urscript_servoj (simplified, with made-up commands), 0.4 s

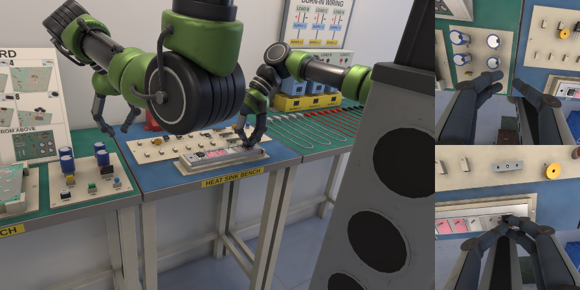R joints -14 -12 105 39 -84 103, 374 -78 51, 0 0 -100, 0 -100 0, 0, tips 0 -7 145, 12 10 147, -12 2 146. L joints 20 -2 106 41 -111 83, 436 275 114, 5 1 -100, 1 -100 -1, 14, tips 0 16 146, 12 -15 147, -12 -15 147. Torso joints 732. Base. Camera -227 386 392, 77 -46 -43, -48 -87 7
right: servoj([-0.2436, -0.2097, 1.8348, 0.6763, -1.4615, 1.7920])
right: rq_move(255)
right: set_thumb([0.000, -0.007, 0.145])
right: set_index([0.012, 0.010, 0.147])
right: set_middle([-0.012, 0.002, 0.146])
left: servoj([0.3416, -0.0382, 1.8520, 0.7144, -1.9352, 1.4401])
left: rq_move(226)
left: set_thumb([0.000, 0.016, 0.146])
left: set_index([0.012, -0.015, 0.147])
left: set_middle([-0.012, -0.015, 0.147])
set_torso([0.732])
set_base([0.000, 0.000, 0.0000])

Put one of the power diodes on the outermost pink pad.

right: servoj([-0.2416, -0.2089, 1.8277, 0.6770, -1.4576, 1.7860])
right: set_thumb([0.000, -0.004, 0.144])
right: set_index([0.012, 0.006, 0.145])
right: set_middle([-0.012, 0.002, 0.145])
left: servoj([0.3477, -0.0381, 1.8528, 0.7141, -1.9399, 1.4360])
left: rq_move(225)
left: set_thumb([0.000, 0.017, 0.146])
left: set_middle([-0.012, -0.015, 0.146])
